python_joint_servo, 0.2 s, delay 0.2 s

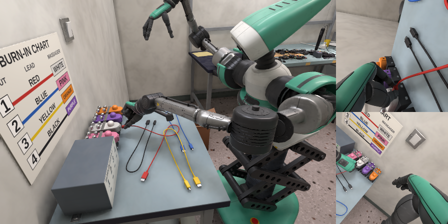R joints 157 62 -85 97 -82 106 -145, 461 -294 369, 0 0 -100, 100 0 0, 96, tips 15 -12 123, 21 106 124, 4 106 125, -13 107 122, -28 104 102. L joints 115 22 -99 83 88 -31 -44, 669 -83 56, 67 -7 -74, 9 100 -1, 0, tips 16 -38 124, 16 -57 127, 7 -45 63, -10 -43 56, -22 -41 51. Torso joints 119. Base. Camera 637 606 489, -19 -85 -49, -97 24 -4
right.servo_j([2.747, 1.090, -1.481, 1.684, -1.430, 1.846, -2.523])
right.gripper.move(0.096)
right.move_thumb(0.015, -0.012, 0.123)
right.move_index(0.021, 0.106, 0.124)
right.move_middle(0.004, 0.106, 0.125)
right.move_ring(-0.013, 0.107, 0.122)
right.move_little(-0.028, 0.104, 0.102)
left.servo_j([2.006, 0.388, -1.719, 1.456, 1.533, -0.549, -0.761])
left.gripper.move(0.000)
left.move_thumb(0.016, -0.038, 0.124)
left.move_index(0.016, -0.057, 0.127)
left.move_middle(0.007, -0.045, 0.063)
left.move_ring(-0.010, -0.043, 0.056)
left.move_little(-0.022, -0.041, 0.051)
torso.move(0.119)
base.move(0.000, 0.000, 0.000)

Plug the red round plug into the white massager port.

right.servo_j([2.745, 1.086, -1.483, 1.681, -1.431, 1.844, -2.524])
left.servo_j([1.997, 0.376, -1.716, 1.419, 1.539, -0.549, -0.782])
left.move_thumb(0.019, -0.065, 0.112)
left.move_index(0.022, -0.023, 0.110)
left.move_middle(0.007, -0.045, 0.062)
